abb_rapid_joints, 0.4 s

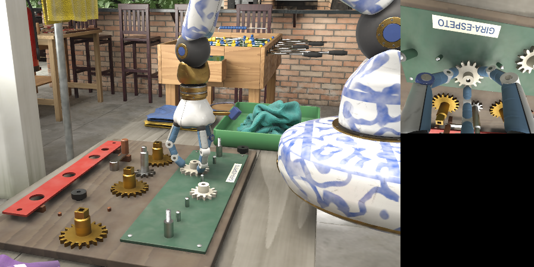R joints 6 38 -8 122 13 21 -93, 425 -85 47, -1 0 -100, 36 93 -1, 43, tips 0 -27 146, 27 15 146, -26 15 146. Torso joints 569. Base. Camera 170 784 397, 26 -92 -30, -96 -27 0
MoveAbsJ [6.1,38.5,-7.7,122.5,12.5,20.5,-92.8], vmax, fine, tool0;
g_MoveTo 42.9;
Set_thumb [0.0,-27.4,146.3];
Set_index [26.9,15.5,146.5];
Set_middle [-25.9,14.9,145.9];
Set_torso [569.0];
Set_base [0.0,0.0,0.0];

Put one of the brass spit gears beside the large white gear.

MoveAbsJ [4.3,34.8,-10.1,121.7,12.4,25.3,-92.8], vmax, fine, tool0;
g_MoveTo 41.6;
Set_thumb [0.0,-28.4,146.2];
Set_index [23.9,14.4,146.5];
Set_middle [-25.1,14.7,146.2];
Set_torso [567.8];
